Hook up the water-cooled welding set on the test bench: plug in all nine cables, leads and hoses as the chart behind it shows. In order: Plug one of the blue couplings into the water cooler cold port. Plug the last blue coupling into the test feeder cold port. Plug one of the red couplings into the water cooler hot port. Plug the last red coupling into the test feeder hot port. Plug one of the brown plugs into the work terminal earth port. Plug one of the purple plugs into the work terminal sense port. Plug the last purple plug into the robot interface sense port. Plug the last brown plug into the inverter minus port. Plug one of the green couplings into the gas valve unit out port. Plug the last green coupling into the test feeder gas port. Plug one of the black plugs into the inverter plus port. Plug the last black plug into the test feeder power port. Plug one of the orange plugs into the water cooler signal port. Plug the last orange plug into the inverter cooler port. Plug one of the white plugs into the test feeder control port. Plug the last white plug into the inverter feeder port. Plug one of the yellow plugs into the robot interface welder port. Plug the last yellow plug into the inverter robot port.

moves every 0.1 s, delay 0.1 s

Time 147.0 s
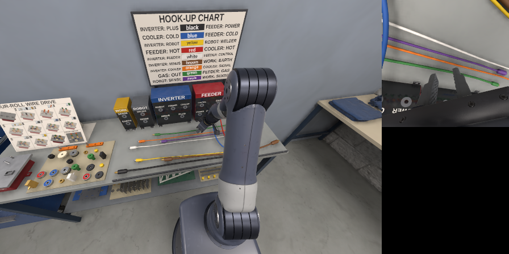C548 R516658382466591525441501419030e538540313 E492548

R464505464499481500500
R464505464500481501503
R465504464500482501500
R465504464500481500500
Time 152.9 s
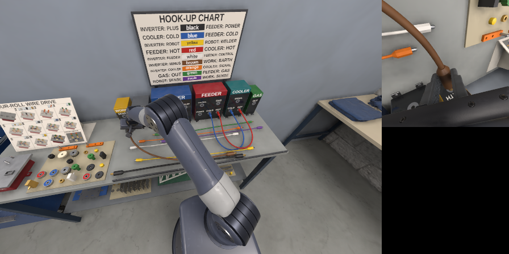C548 R405654378450584522416460463023e489560314 E492548

R479523517496517504500
R486517517497512503500
R491510518499505501500
R497504512
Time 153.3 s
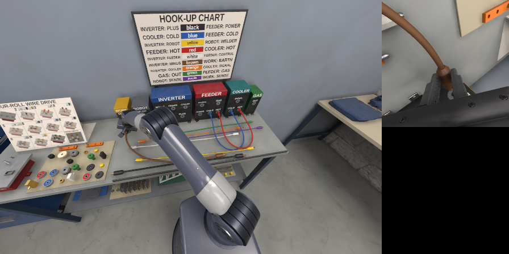C548 R396663386452583527412455483023e480575318 E492548

R500499503500501501500
R501497499
hold
hold
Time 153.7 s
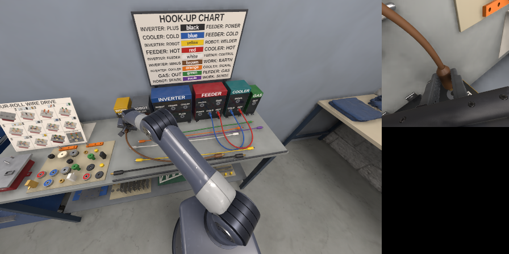C548 R395664388452583527413454484023e480579320 E492548

hold
hold
R501498499
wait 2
R500497503
R500497507
R500498509
R499499509
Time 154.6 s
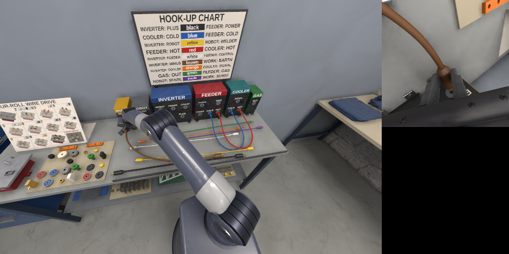C548 R395663391452583527412454484023e480580321 E492548

R499499510
R499498512
R498499513
R498498514
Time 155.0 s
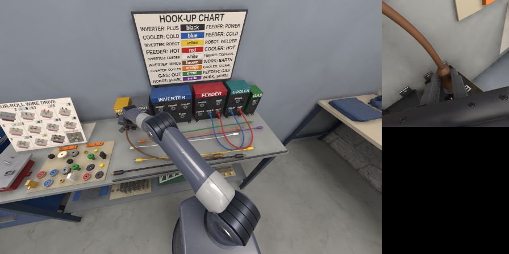C548 R394663395452584527412455484023e479585323 E492548

R498498513
R498497515
R498498514
hold
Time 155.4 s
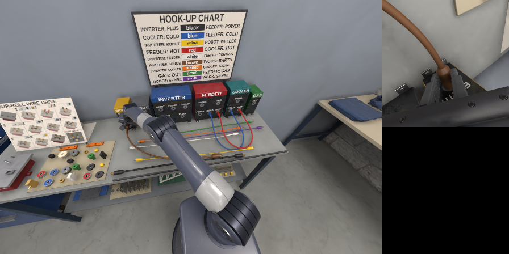C548 R393664398453585525412455484023e478591326 E492548

hold
R500498504
R501498498
R502497497
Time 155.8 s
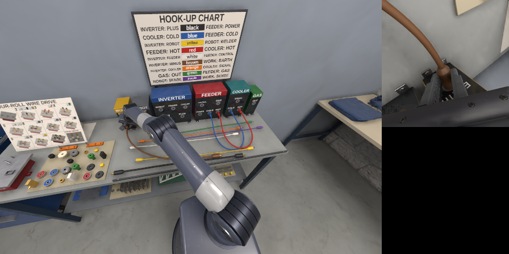C548 R394664398452584526412455484023e479590326 E492548

R502497498
hold
hold
R502498498500500500510
R502498498500500500509
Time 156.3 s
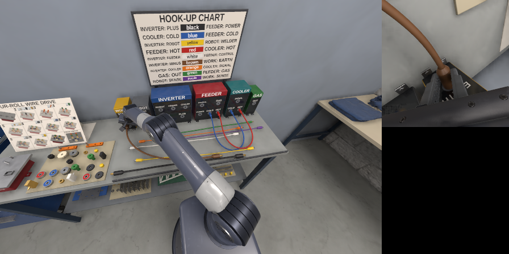C548 R394663397452583527413454484023e479588324 E492548

hold
R501499499
R507491494500501500503
R520477484
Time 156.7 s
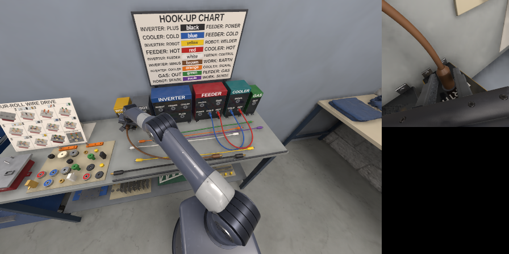C548 R394663397452583527412455484032e479587324 E492548

R527473480502496500500
R526484485503490499500
R524496490504486497500
R524500493505484497500
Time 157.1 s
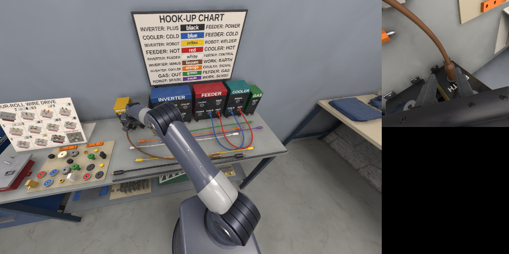C548 R403655391450583526414455477035e485571321 E492548

R528501492505483497500
R533501491505483497500
R533501491505483498500
R528500492505483498500
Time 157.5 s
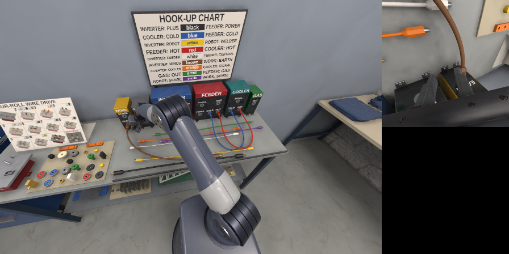C548 R415656387448583520420462453035e492564320 E492548

R523500494505483497500
R521500494505483497500
R522500493505483497497
R524499494505483497500
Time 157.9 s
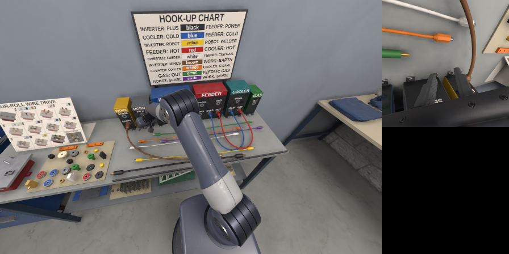C548 R425657385447584513434469431035e498560321 E492548

R525498494505483498500
R526499493505483498500
R526499493505484497500
R525499493505484497500
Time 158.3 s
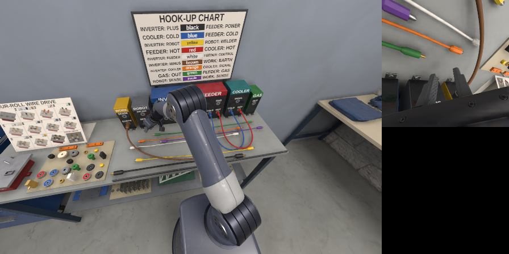C548 R436657382448585506453477414032e503557321 E492548

R524500493505483497500
R522500494505483498500
R521501494505483498500
R521501494505483497500
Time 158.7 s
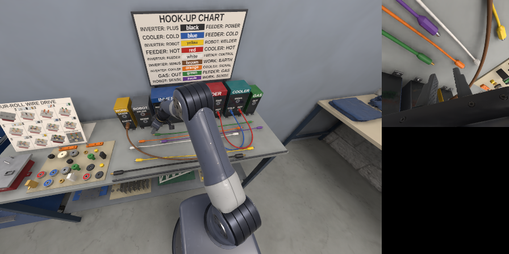C548 R446657380451587500476486404032e507555321 E492548

R525504493505483497497
R532509492505484497500
R534512492506484498500
R529513493506483498500
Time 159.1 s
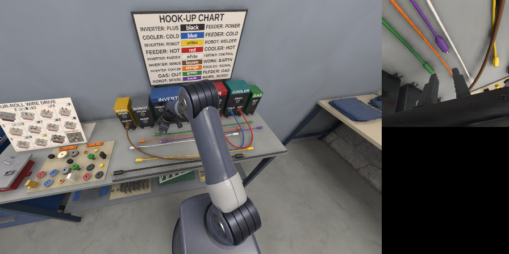C548 R457659377455589495501494400029e511553322 E492548

R519510495504487498500
R509505497
R503500499500498499500
R501499499
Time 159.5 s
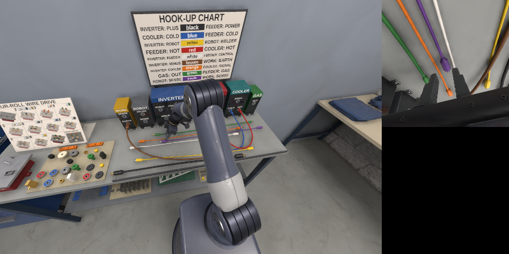C548 R465664375458590492518500402029e514553323 E492548

R500499499500500500500
R496505498501500498500
R489514498501499495500
R487521498501499494500
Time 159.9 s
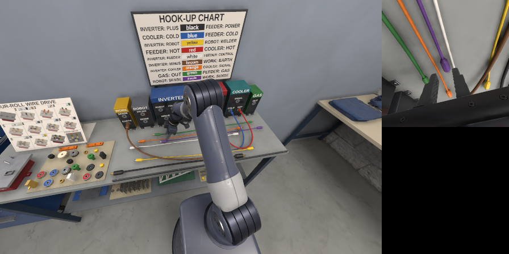C548 R464665375460591492519500402029e513554323 E492548

R492522498
R498518498
R500513499
R501508499
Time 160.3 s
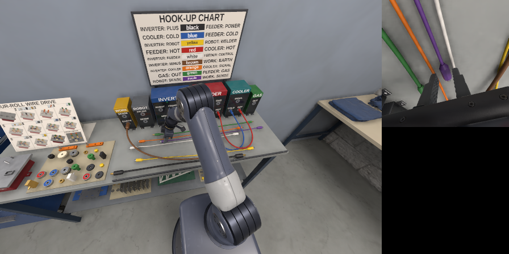C548 R461674375465593492520500402029e508559326 E492548

hold
R501500499
R501499499500500500471
hold
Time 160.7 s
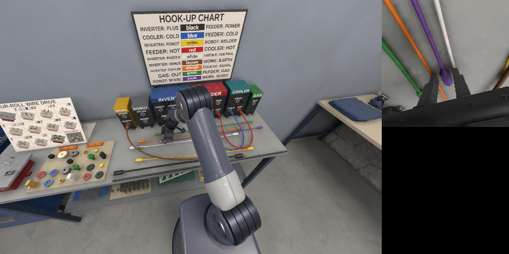C548 R461676375465593493520500402029e508560327 E492548

hold
hold
hold
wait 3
R499483500
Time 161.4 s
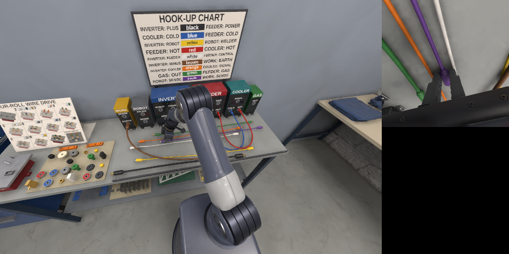C548 R461676375465593492520500402018e508560327 E492548

R496468500500501500500
R493468499499506501500
R491476499497511502500
R488477500496515503500
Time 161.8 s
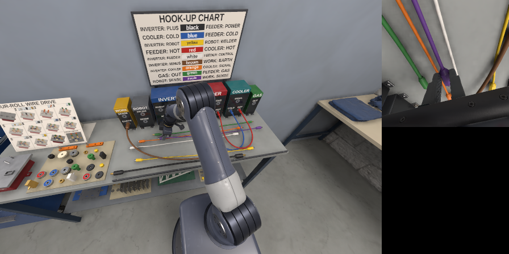C548 R459666375464593493516499401018e509555323 E492548

R485474500495517503500
R483473500495517504500
R481473500495517504500
R480475500495517504500
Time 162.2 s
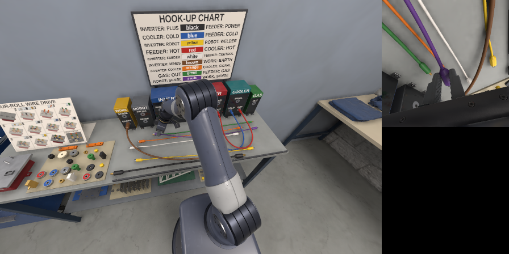C548 R452656375459591496492492401018e509551319 E492548

R478478500496517503500
R476482500496517503500
R475485500495517504500
R474488500495517504500
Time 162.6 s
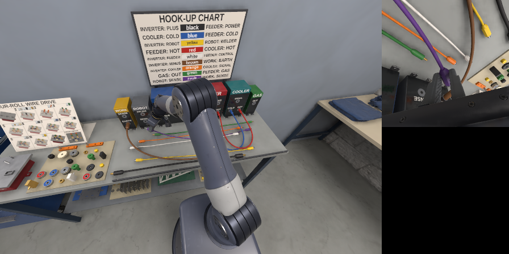C548 R442646375454589502467485407018e507549314 E492548

R474490500496517504500
R473493499496517503500
R472494500495517503500
R472496501495517504500
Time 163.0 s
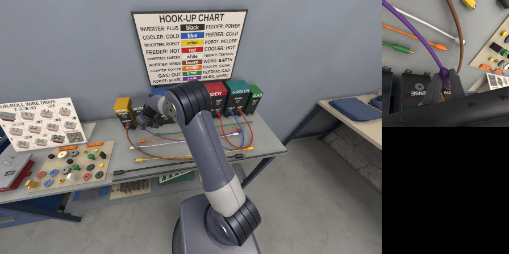C548 R430642375451587508446476419018e503549312 E492548

R472497501496517504500
R473498501496517503500
R475498503495518503500
R474499505495518504500
